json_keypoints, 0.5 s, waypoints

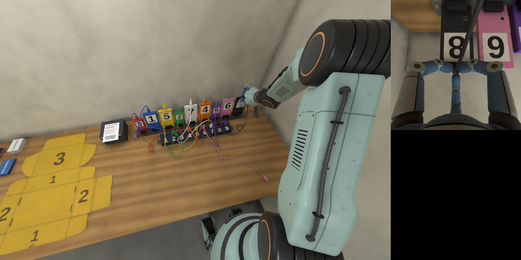R 591 -221 936, 74 -1 -67, 34 86 37, 14, tips 0 -14 131, 12 7 131, -15 9 132. Base. Camera 43 193 1509, 56 -14 -82, -24 -97 0
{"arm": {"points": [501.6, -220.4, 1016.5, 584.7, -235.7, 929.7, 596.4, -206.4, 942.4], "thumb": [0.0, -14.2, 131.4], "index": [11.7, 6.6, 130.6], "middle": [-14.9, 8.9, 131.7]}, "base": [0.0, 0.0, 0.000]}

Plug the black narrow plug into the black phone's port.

{"arm": {"points": [501.7, -220.3, 1017.7, 587.1, -229.7, 933.3, 594.0, -212.5, 940.7], "thumb": [0.0, -11.2, 129.4], "index": [7.3, 3.5, 128.4], "middle": [-9.6, 5.7, 128.6]}, "base": [0.0, -0.1, 0.000]}
